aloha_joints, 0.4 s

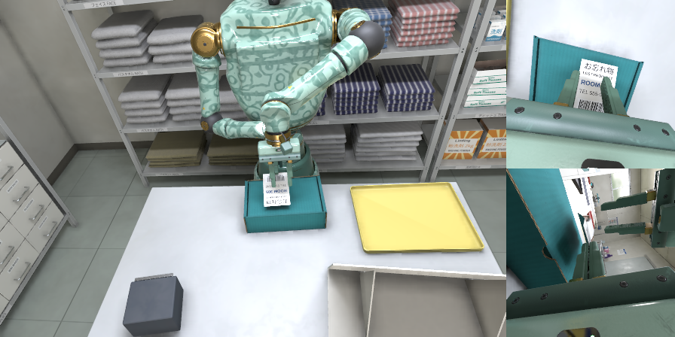R joints 14 12 -58 111 -45 -73 3, 469 -30 119, 100 1 -6, 6 0 100, 0. L joints 113 2 -120 81 113 -71 99, 551 -10 158, 30 1 -95, 2 -100 0, 35. Torso joints 337. Base. Camera 1234 9 827, -74 -10 -66, -3 99 -11
[1.966, 0.037, -2.091, 1.407, 1.968, -1.245, 1.729, 0.31, 0.245, 0.201, -1.013, 1.929, -0.792, -1.282, 0.046, 0.00, 0.337, 0.000, 0.000, 0.000]

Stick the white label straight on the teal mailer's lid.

[1.841, -0.042, -2.086, 1.185, 1.947, -1.232, 1.620, 0.31, 0.235, 0.203, -1.017, 1.856, -0.839, -1.250, 0.116, 0.00, 0.337, 0.000, 0.000, 0.000]
